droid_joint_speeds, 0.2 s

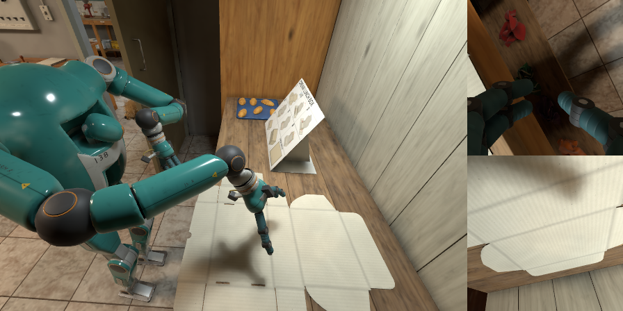R joints 80 37 -63 65 55 -67 -32, 700 -158 102, 55 -2 -83, 18 98 10, 126, tips 0 -87 138, 12 86 139, -12 86 139. L joints 50 35 -55 134 40 -101 57, 336 40 32, 34 -20 -92, -79 47 -39, 24, tips 0 21 146, 12 -20 146, -12 -20 146. Torso joints 487. Base. Camera 614 -509 599, -8 78 -62, 99 11 2

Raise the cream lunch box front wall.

[0.01, -0.13, 0.25, -0.38, 0.39, -0.57, -0.58, 0.00, 0.000, 0.000, 0.000, 0.000, 0.000, 0.000, 0.000, 0.000, 0.000, 0.01, 0.00, 0.01, 0.01, 0.00, -0.01, 0.01, 0.81, 0.000, 0.000, 0.000, 0.000, 0.000, 0.000, 0.000, 0.000, 0.000, -0.003, 0.000, 0.000, 0.00]
